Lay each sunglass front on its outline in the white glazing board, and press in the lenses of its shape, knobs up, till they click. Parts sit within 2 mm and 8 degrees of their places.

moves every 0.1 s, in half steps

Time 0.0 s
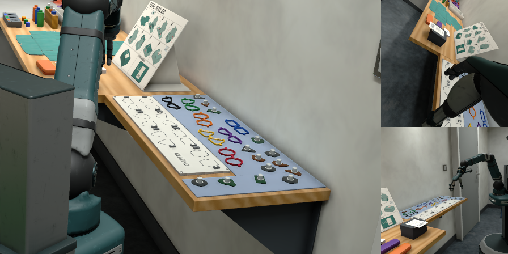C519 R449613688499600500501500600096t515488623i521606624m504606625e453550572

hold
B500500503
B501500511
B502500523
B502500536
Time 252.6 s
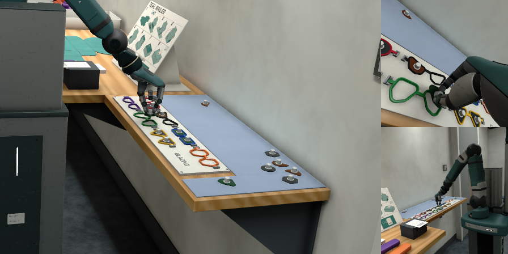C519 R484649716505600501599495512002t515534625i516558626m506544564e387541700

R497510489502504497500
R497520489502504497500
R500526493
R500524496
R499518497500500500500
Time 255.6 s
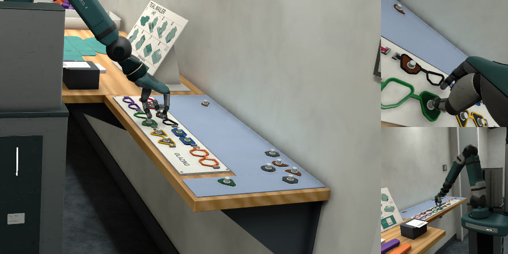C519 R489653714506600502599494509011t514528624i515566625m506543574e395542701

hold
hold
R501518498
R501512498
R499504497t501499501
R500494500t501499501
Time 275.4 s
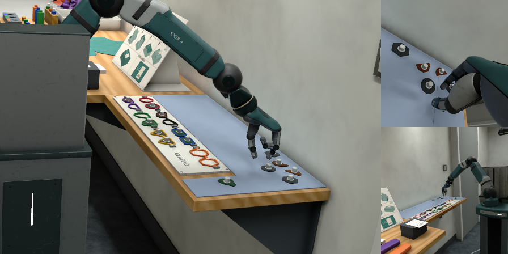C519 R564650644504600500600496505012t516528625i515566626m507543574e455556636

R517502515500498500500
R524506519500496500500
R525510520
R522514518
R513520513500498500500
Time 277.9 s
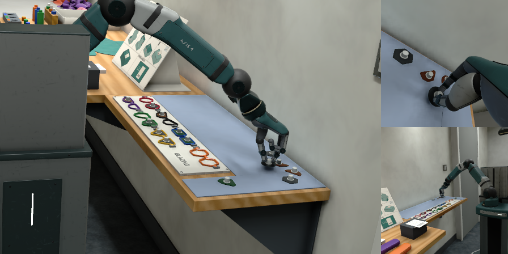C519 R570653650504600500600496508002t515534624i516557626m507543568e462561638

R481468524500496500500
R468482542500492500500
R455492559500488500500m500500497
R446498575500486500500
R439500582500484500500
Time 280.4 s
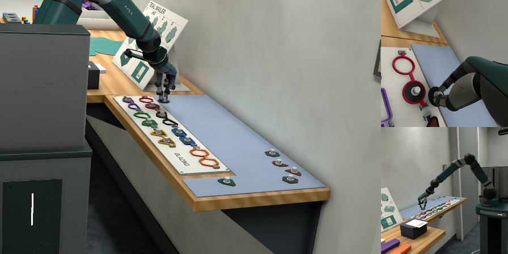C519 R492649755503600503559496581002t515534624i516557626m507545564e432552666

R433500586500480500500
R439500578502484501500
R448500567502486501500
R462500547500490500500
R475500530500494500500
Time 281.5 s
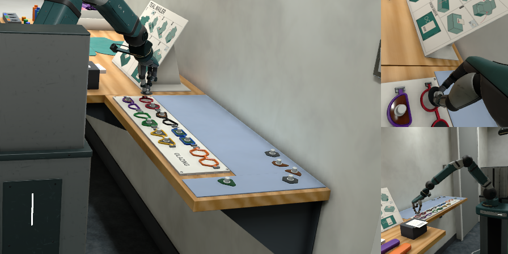C519 R478650772503600504547495588002t515534624i516557626m507545564e429556675

R498518499
R500524500
R500522500
R500514500
R500508500
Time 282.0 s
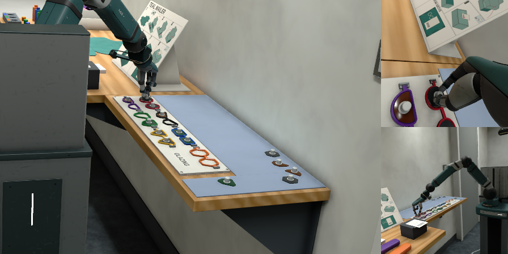C519 R478655772503600504547495588002t515534624i516557626m507545564e430557677

R500506500t501507498i501493498
Rt500502499i500498499
Rt500499500i500501500
Rt500497500i500503500
Rt500495500i499505500
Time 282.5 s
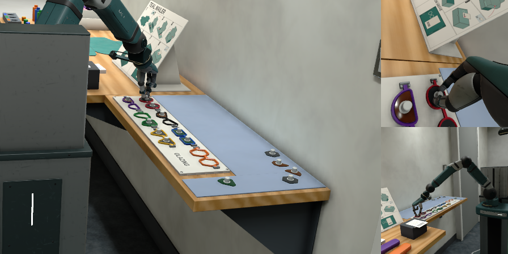C519 R478655772503600504547495588006t515531625i516559626m507545564e430557677

Rt500492500i499509499m500501503
Rt500496500i499507499m500500504
Rt500499500i500504500
R500498500m500497505
R500492500i500499500m500498505
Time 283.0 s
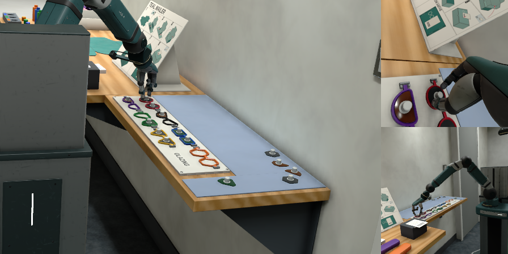C519 R478655772503600504547495588013t515527624i515567626m507543569e430557677

R502484501t500501500
R505482508
R509484512m499500502
R511490516m499501502
R513496517
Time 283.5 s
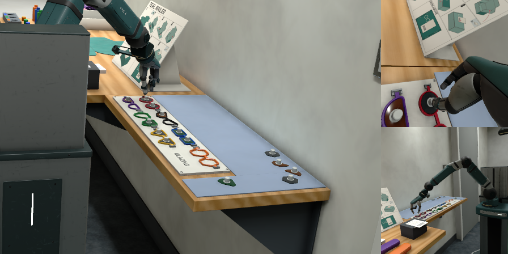C519 R480651775503600503547496588012t515528624i515566625m506543573e431558678

R509502512
R504506505
R502506501
R500506500
R497504501
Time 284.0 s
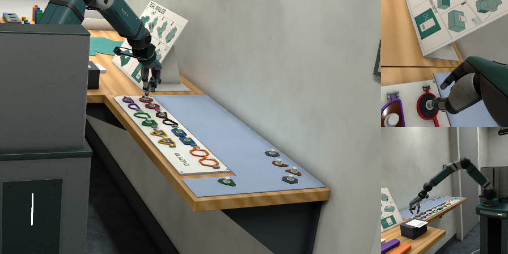C519 R481653776503600503547495588012t515528624i515566625m506543574e432559679

hold
R498500499
R502500497
R504500498
R504502500500500500500
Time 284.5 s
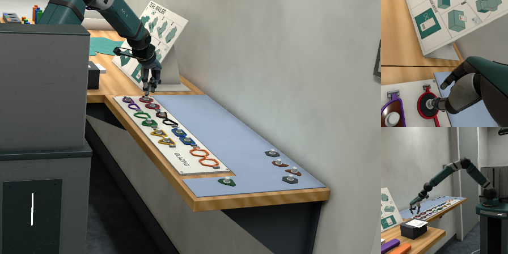C519 R481653776503600504547495588012t515528624i515566625m506543574e432559679

R502502504
R500500504
R496502502
R496502500
hold
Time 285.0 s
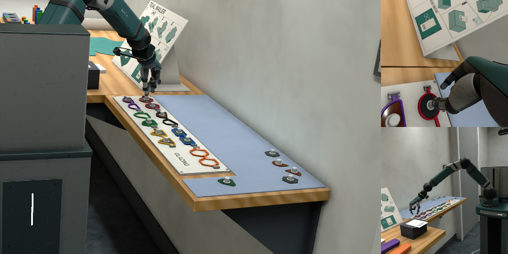C519 R480653777503600503547495588011t515528624i515566625m506543574e432559680

R500504500
R503506499
R503512499
R503518499
R500524500t500499500
R500528500
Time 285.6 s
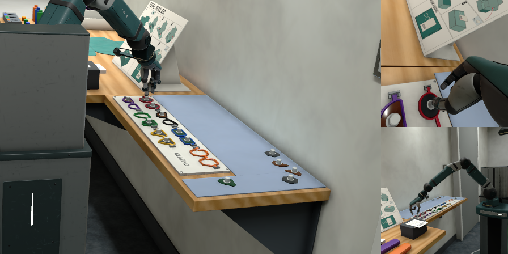C519 R480653776503600504547495588011t515529624i515566625m506543574e432559680

R502528501
hold
hold
R503520499t501498501
R503512499
R500502500
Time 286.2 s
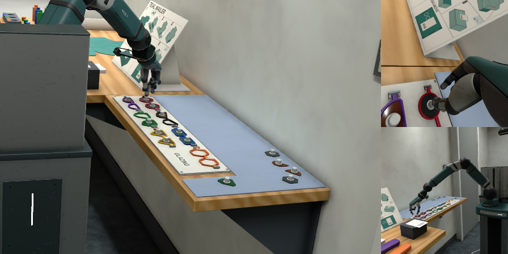C519 R481653776503600503547496588011t515528624i515566625m506543574e432560680

R501490498
R507482492t500498501
R515480483501504498500
R528488468500508500500t500501500
R543496451500512500500
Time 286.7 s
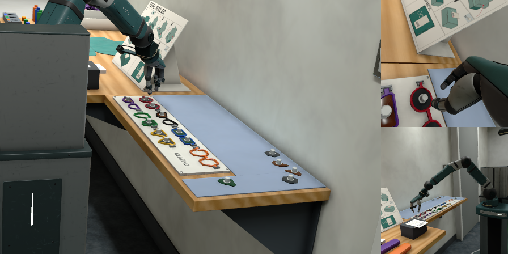C519 R485650772503600503550496586013t515527625i515566625m506543574e432557677

R558500434500516500500
R567500423500518500500
R573498418500520500500
R575500414500520500500
R574500416500520500500
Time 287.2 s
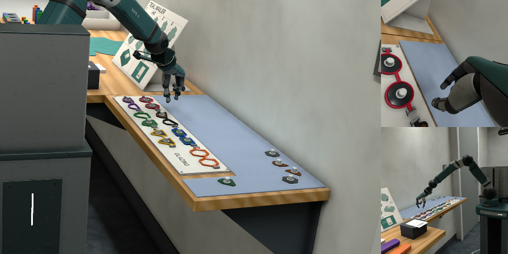C519 R502650751504600503564495576012t516527625i515566625m506543574e435554668

R574502416500520500500
R575500414500522500500
R575500414500522500500
R575500414500520500500
R575502414498520499500
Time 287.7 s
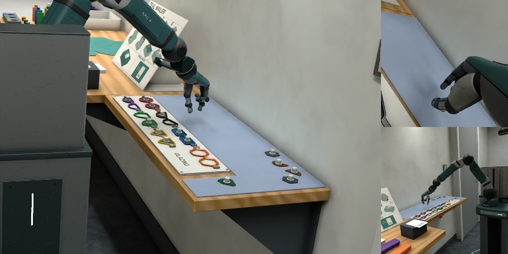C519 R521650729504600503578495562012t516527625i515566625m506543574e440553661

R576500412498520499500
R576500412500522500500
R575500414500522500500
R573500413500520500500
R573500413500520500500
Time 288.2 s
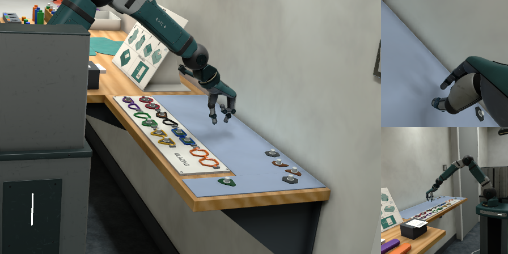C519 R540650707504600502589495546012t516527625i515566625m506543574e446554655

R573502413500520500500
R575500414500518500500
R573500413498518499500
R573500413500518500500
R571500416500518500500
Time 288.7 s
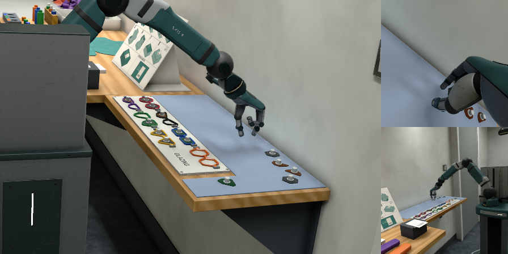C519 R560650686504600501595496530012t516527625i515566625m506543574e455558650

R564500424501516498500
R554500432501514498500
R539500451498508499500
R526500469498504499500
R512500484
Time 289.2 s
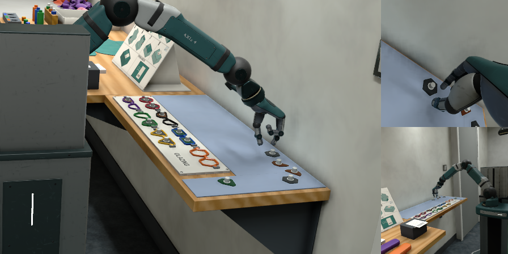C519 R571650673504600501598496521012t516527625i515566625m506543574e462563645

R504500493500502500500
hold
hold
R501498505500500496500t499498500i500502500
R506500510502498492500
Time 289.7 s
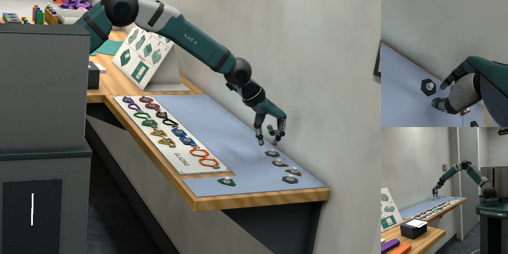C519 R571650673506600501598494521014t515527625i515567625m506543574e462563645

R512504519503498488500
R516510524504496486500
R513514522503498488500
R508520514502498492500
R505522508
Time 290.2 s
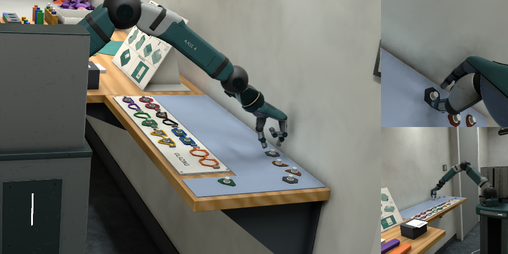C519 R575654678515599504596484523015t515525625i515568625m506544574e464565647

R501520503
R500514500501500498500
R498508499
R497504498
R494500499
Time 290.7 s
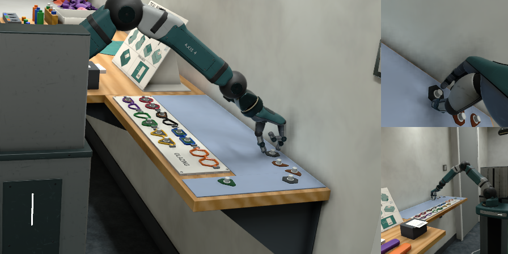C519 R574657677516599504596484523015t515525625i515568625m506544574e465566647

R488500497
R485500498
R486500496
R492498498
R497496498
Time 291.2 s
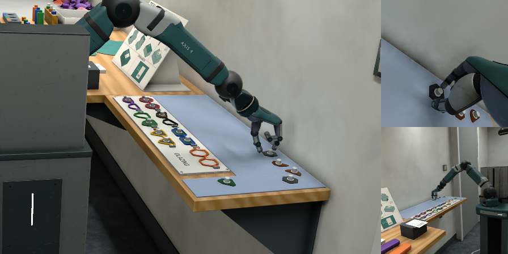C519 R572656677516599504596483523015t515525625i515568625m506544574e463564647

R500490500
R501478498499500502500
R499472497498500503500t500502500
R497474489497502510500t501506499i501496499m500500499
R496482484496502514500t500502500i500499500m500500501
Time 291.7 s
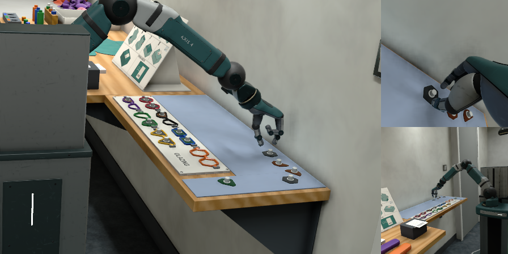C519 R571651675511599503597488523011t515528624i516566625m506544574e461562646

R496492484498502515500t500504499i500497499m500500499
R497498486497502512500t500506499i500495499m500500497
Rt500499500i500502500m500500501
Rt500502500i500499500m500500501
Rt500496501i499502501m500500502
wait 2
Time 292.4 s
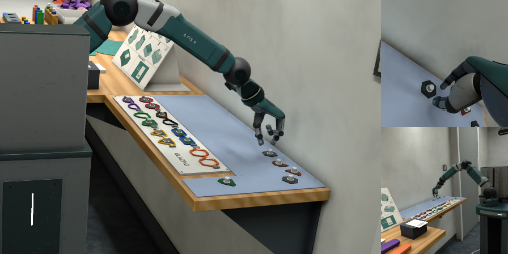C519 R570650673504600501598495522010t515529624i515566625m506543574e462563645

R504500505
R508502510
R513506517501498498500
R515510521
R513518517501498498500
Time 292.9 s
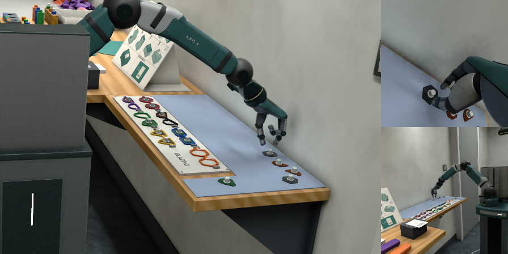C519 R573652676505600501597495523011t515528625i515566625m506543574e464565647

R510522511
R504522505
R501518503
R499514502
R498510499
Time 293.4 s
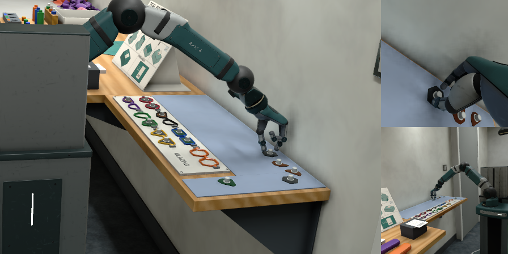C519 R574657678506600502597494523011t515528625i515566625m506543574e467568648

hold
R500500500
Rt500506500i500495500
hold
Rt500506500i501495500
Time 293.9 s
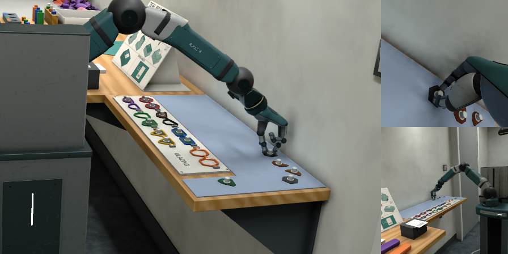C519 R574657678506600502597494523005t515533625i515562625m506543574e467568648

Rt500505500i501495500
Rt500505500i501495500
Rt500502499i500498499
Rt500505498i500495498m500500499
Rt501507497i501493497m500500497
